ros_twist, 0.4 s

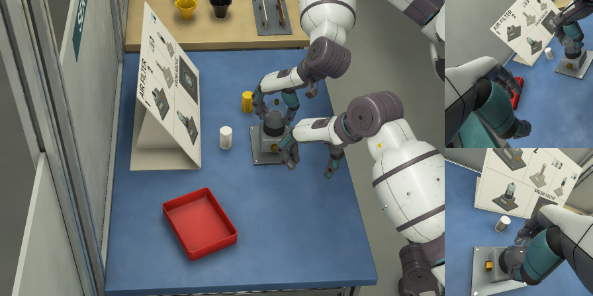R 634 37 970, -1 -1 -100, 94 -35 0, 46, tips 21 24 153, 31 90 155, 6 91 155. L 546 319 1086, 0 0 -100, -93 37 0, 60, tips 21 -17 153, 30 -98 155, 6 -98 154. Camera 645 1312 2126, 7 -70 -71, -99 -11 1

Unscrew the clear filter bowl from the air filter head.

right_twist: {linear: {x: -0.008, y: 0.000, z: 0.001}, angular: {x: -0.01, y: -0.01, z: 1.83}}
right_gripper: {position: 0.031}
right_thumb: {thumb_x: 0.002, thumb_y: -0.004, thumb_z: 0.000}
right_index: {index_x: 0.000, index_y: 0.000, index_z: 0.000}
right_middle: {middle_x: 0.000, middle_y: 0.000, middle_z: 0.000}
left_twist: {linear: {x: 0.000, y: 0.000, z: 0.000}, angular: {x: 0.00, y: 0.00, z: 0.00}}
left_gripper: {position: 0.061}
left_thumb: {thumb_x: 0.000, thumb_y: 0.000, thumb_z: 0.000}
left_index: {index_x: 0.000, index_y: 0.000, index_z: 0.000}
left_middle: {middle_x: 0.000, middle_y: 0.000, middle_z: 0.000}
